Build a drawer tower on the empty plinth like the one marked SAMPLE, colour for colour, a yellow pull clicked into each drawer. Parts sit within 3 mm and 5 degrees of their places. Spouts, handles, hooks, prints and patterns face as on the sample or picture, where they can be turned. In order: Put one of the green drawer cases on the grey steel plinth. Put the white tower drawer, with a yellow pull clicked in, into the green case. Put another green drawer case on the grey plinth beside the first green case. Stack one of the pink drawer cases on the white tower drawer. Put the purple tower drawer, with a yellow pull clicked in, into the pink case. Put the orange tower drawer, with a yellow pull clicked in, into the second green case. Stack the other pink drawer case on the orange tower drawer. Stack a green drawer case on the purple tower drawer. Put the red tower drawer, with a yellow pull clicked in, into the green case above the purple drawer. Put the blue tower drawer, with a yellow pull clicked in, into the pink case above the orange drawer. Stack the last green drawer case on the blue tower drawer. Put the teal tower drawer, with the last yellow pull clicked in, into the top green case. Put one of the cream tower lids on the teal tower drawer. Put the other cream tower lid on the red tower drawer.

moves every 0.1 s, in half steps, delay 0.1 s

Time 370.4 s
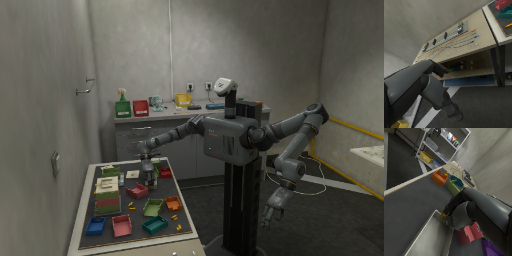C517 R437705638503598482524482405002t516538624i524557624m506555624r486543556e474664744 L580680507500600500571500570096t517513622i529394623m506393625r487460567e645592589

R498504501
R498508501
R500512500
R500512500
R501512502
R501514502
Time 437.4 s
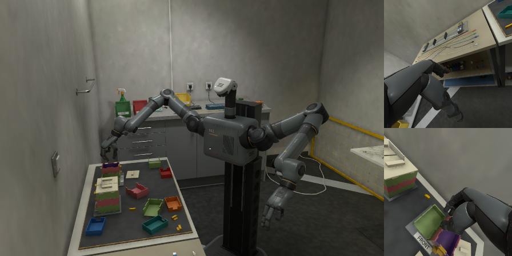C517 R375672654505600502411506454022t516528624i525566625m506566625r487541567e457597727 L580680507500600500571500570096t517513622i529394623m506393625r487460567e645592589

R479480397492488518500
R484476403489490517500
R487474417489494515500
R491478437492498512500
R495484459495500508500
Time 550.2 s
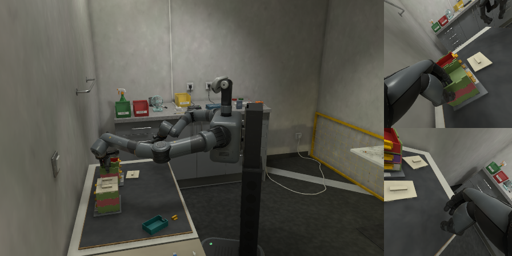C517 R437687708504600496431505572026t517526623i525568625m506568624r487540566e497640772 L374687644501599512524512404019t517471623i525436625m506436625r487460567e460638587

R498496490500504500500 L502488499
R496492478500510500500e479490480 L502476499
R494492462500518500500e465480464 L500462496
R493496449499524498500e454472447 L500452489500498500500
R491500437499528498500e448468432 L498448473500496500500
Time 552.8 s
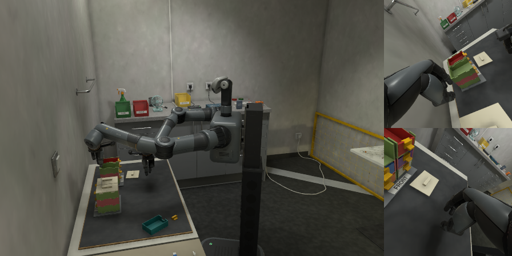C517 R429697657500599490502510599026t517526623i525568625m506568624r487540566e476623710 L373667620500599511535511407019t517471623i525436625m506436625r487460567e465628577

R500500496 L502500493500500500500 B500500545
B500500554
R501500497 L503500497 B500500562
B500500569
R502498499 L502498499 B500500574
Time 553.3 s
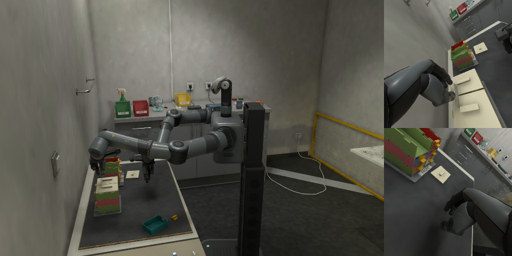C517 R432697632502599490483510598026t517526623i525568625m506568624r487540566e469623695 L385667585498599511552511415019t517471623i525436625m506436625r487460567e481628562

B500500577
B500500580
R502500499 B500500581
B500500581
B500500578
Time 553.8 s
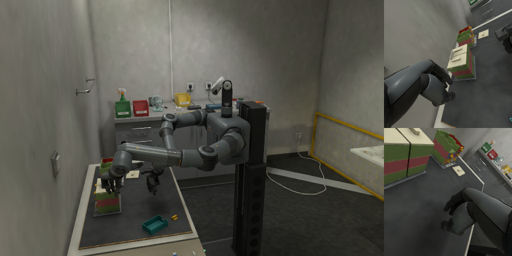C517 R447697596505599491455510589026t517526623i525568625m506568624r487540566e464623668 L415667538495599510574511434019t517471623i525436625m506436625r487460567e513628544

B500500574
B500500567
B500500559
B500500550
R499500503 B500500541
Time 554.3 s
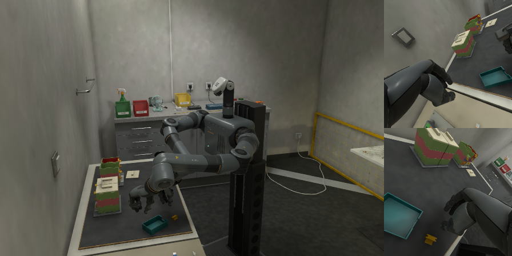C517 R468697570507599492434510575026t517526623i525568625m506568624r487540566e466623642 L451667505492599508588511454019t517471623i525436625m506436625r487460567e546628536

L497500503 B500500531
R497500503 B500500520
B500500508
R497498503 L495498504
hold
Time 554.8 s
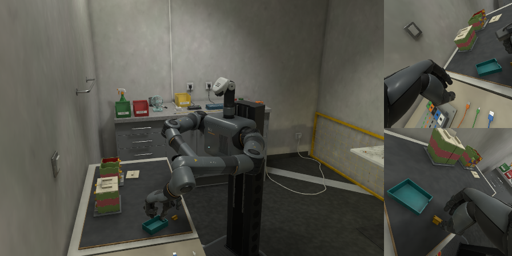C517 R476697563507599493428510569026t517526623i525568625m506568624r487540566e469623633 L465667497491599508592511462019t517471623i525436625m506436625r487460567e559628535

R498500501
L502500499
hold
hold
hold
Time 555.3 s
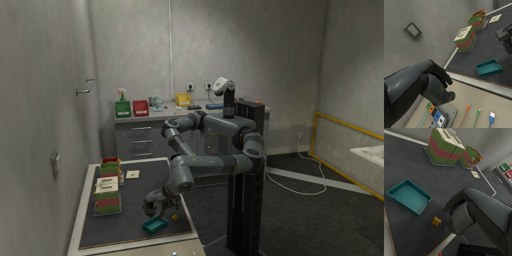C517 R475697564507599493429510569026t517526623i525568625m506568624r487540566e468623634 L464667498491599508592511462019t517471623i525436625m506436625r487460567e558628535

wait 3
R500510500
R500520500
R500528500
R501532497500502500500
R501534497
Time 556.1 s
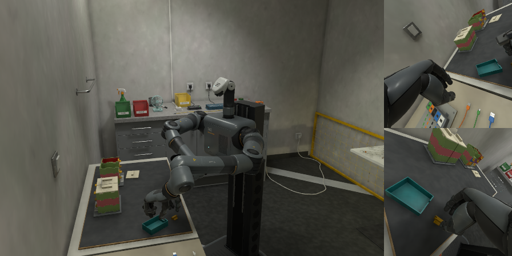C517 R475700564507599493429510569026t517526623i525568625m506568624r487540566e469625633 L464667498491599508592511462019t517471623i525436625m506436625r487460567e559628535

R500534500
R501530502
R499526503t500503500i500497500m500497500
R500520500t500505500i499494500m500495500
R500514500t500505500m500495500
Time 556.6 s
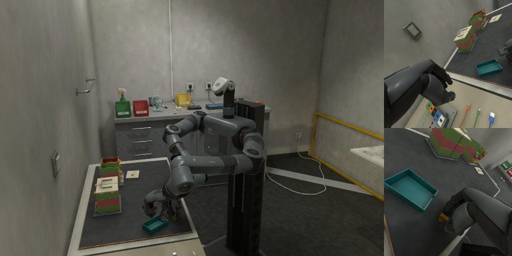C517 R475709563507599493429510570025t517526623i525568625m506568624r487540566e470630632 L464667498491599508592511462019t517471623i525436625m506436625r487460567e559628535

Rt500504500i499494500m500495500
Rt500504500i499494500m500495500
Rt500504500i499494500m500495500
Rt500504500i499493499m500495500
Rt500504500i499493499m500495500
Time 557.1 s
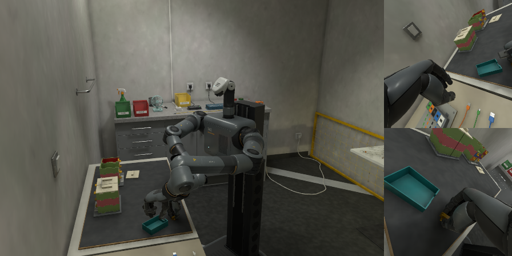C517 R475711563507599493429510570010t517533624i525559625m506560625r487540566e471632632 L464667498491599508592511462019t517471623i525436625m506436625r487460567e559628535

Rt501500500i500497500m500499500
Rt502512496i500494498m500495497r500500499
Rt503525490i499489495m500490494r500500497
Rt504533484i499484492m500486492
Rr500500497
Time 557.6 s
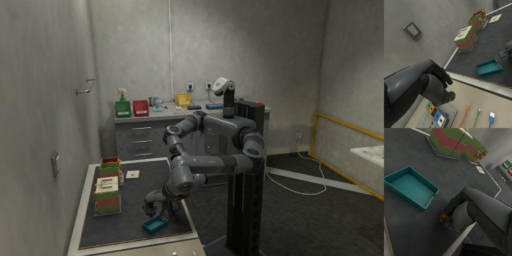C517 R475711563507599493429510570004t517535623i524555625m506556624r487540565e471632632 L464667498491599508592511462019t517471623i525436625m506436625r487460567e559628535

Rt505533484m500486493r500500497
hold
R500498500r500500497
R500486500
R500472500t506532484r500501497
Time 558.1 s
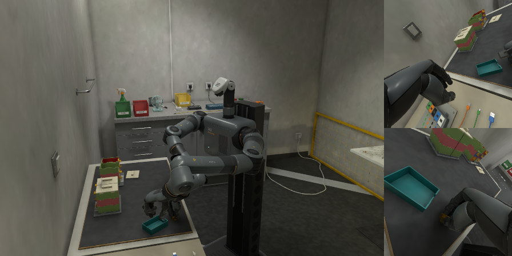C517 R475711563507599493429510570003t515536623i524554624m506556624r487540561e471632632 L464667498491599508592511462019t517471623i525436625m506436625r487460567e559628535

R500454500500498500500
R499444498500494500500e491462505 Le498500501
R495450498500486500500r500501499
R494464496500476500500
R492476495500470500500
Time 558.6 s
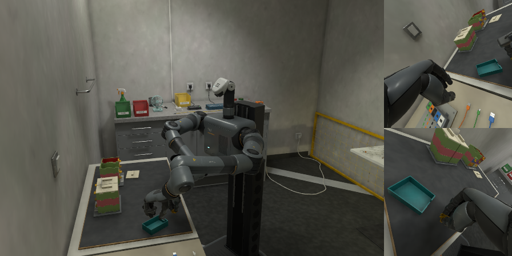C517 R475700563508599493426510566003t516536623i524554624m506556624r487541558e469624633 L464667498491599508592511462019t517471623i525436625m506436625r487460567e558628535

R489486494499466498500
R487492494499464498500
R487494494500464500500
R489496494500464500500
R491496493500464500500
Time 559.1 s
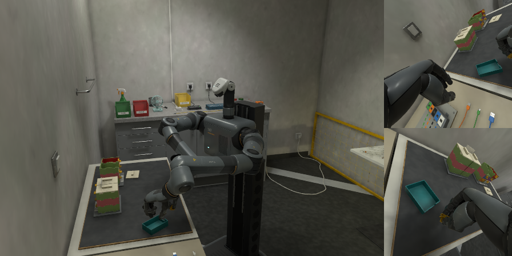C517 R472696561510599496409511540003t516536623i524554624m506556624r487542557e464621637 L464667498491599508592511462019t517471623i525436625m506436625r487460567e558628535

R492498495499464498500e484484515
R489498494499464498500t507532484r500501499
R489498494497464499500
R490500495500464500500
R489500494500464500500
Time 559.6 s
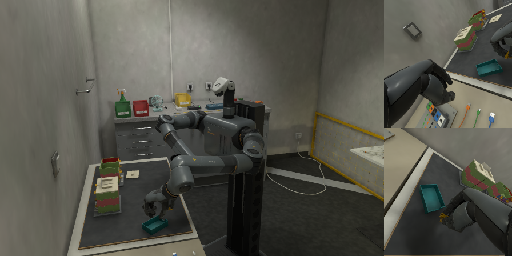C517 R469695560511599499401511507003t516536623i524554624m506556624r486543556e460617641 L464667498491599508592511462019t517471623i525436625m506436625r487460567e559628535

R489500494499464498500
R489502494499464498500
R489502494499464498500
R490502495500464500500e487492516
R490504495500466500500
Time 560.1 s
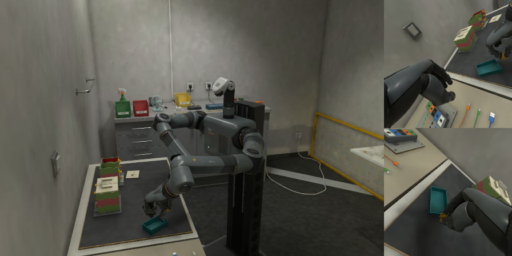C517 R466695558512599503404512473003t516536623i524554624m506556624r486543556e455617646 L464667498491599508592511462019t517471623i525436625m506436625r487460567e559628535

R491504493499464498500
R491506493499464498500
R489506494498466501500
R490508495500466500500
R492510495499472498500
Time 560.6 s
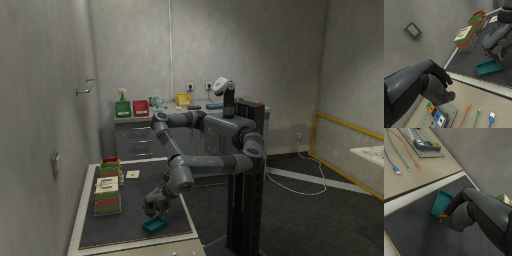C517 R464697556510599507418512444003t516536623i524554624m506556624r486543556e452617650 L464667498491599508592511462019t517471623i525436625m506436625r487460567e559628535

R494512496499478498500e494504507
R497516497500486500500e499500503
R497516499500492500500e500504500
hold
hold
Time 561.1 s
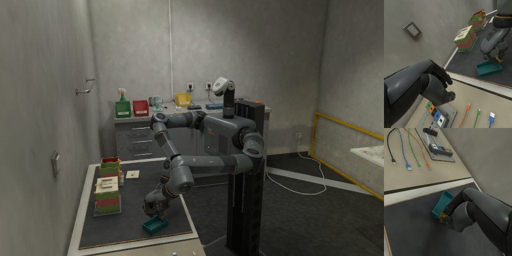C517 R462700555509599509430513430003t516536623i524554624m506556624r486543556e451618651 L464667498491599508592511462019t517471623i525436625m506436625r487460567e559628535

R500500500
hold
hold
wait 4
R502502499501506502500
R506504498499512503500
